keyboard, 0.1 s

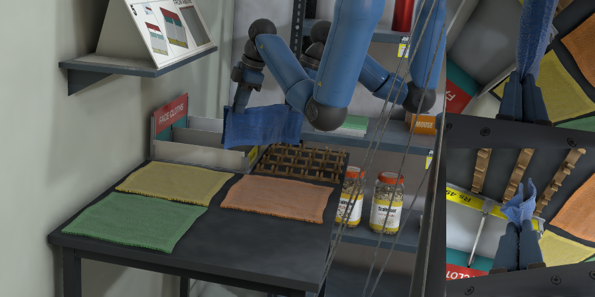R 229 389 1709, -29 96 -1, 33 9 -94, 7. L 65 388 1651, -23 97 12, 32 19 -93, 7. Base. Camera 1395, 2 30 96, 100 -6 0

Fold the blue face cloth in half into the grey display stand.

R> a3 w12 k1 e2 x1 L> a5 r1 w18 k1 e2 x2
